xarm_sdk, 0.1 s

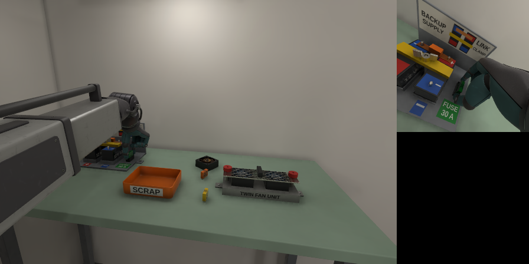R 777 194 873, -3 18 -98, 100 9 -2, 17, tips 16 21 122, 16 72 123, 6 34 79, -8 30 74, -17 31 64. Base. Camera 172 -242 1157, 92 27 -27, 29 -96 2
arm.set_servo_cartesian([777.0, 194.5, 872.7, -179.0, -10.7, 94.7])
arm.set_gripper_position(152)
arm.move_thumb(15.5, 21.3, 121.7)
arm.move_index(15.5, 71.9, 122.8)
arm.move_middle(6.4, 34.0, 78.6)
arm.move_ring(-8.4, 29.6, 73.6)
arm.move_little(-17.3, 31.2, 64.2)
base.move(0.0, 0.0, 0.0)

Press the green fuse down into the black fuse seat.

arm.set_servo_cartesian([776.4, 194.4, 877.0, -179.0, -10.7, 94.7])
arm.set_gripper_position(159)
arm.move_thumb(15.4, 21.1, 121.7)
arm.move_index(15.4, 72.2, 122.8)
arm.move_middle(6.4, 35.9, 85.8)
arm.move_ring(-9.0, 30.6, 76.5)
arm.move_little(-17.2, 31.9, 68.7)
base.move(-0.1, 0.0, 0.0)
